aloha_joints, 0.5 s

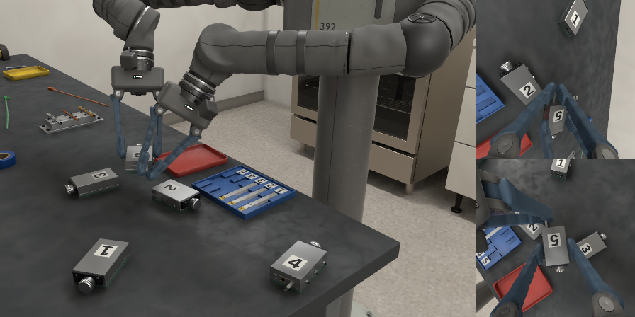R joints 53 84 -63 129 -131 73 -2, 464 -358 81, 41 15 -90, 47 -88 8, 49. L joints 78 -13 -92 75 -149 72 105, 527 -309 72, 41 -43 -80, 37 -73 58, 2. Camera 1195 77 437, -87 -28 -41, -30 95 -1
[1.359, -0.223, -1.603, 1.307, -2.593, 1.263, 1.836, 0.02, 0.930, 1.464, -1.093, 2.245, -2.285, 1.272, -0.032, 0.40]

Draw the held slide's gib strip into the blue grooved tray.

[1.360, -0.163, -1.555, 1.197, -2.482, 1.187, 1.666, 0.00, 0.933, 1.466, -1.091, 2.254, -2.294, 1.282, -0.030, 0.32]
